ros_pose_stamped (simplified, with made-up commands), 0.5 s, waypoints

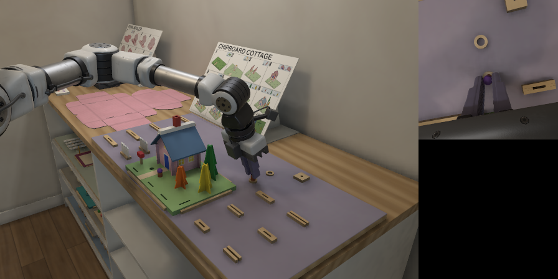R 785 -107 47, 32 0 -95, 2 -100 1, 13. Base. Camera 270 -667 481, 51 75 -42, 82 -57 -1
pose: {position: {x: 0.7847, y: -0.1066, z: 0.0475}, orientation: {x: 0.986, y: 0.009, z: 0.165, w: 0.001}}
gripper: {position: 0.0131}
base: {forward: 0.0000, left: 0.0000, turn_left: 0.000}

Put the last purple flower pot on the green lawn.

pose: {position: {x: 0.7764, y: -0.0966, z: 0.1546}, orientation: {x: 0.986, y: 0.008, z: 0.164, w: 0.000}}
gripper: {position: 0.0098}
base: {forward: 0.0001, left: -0.0001, turn_left: 0.000}
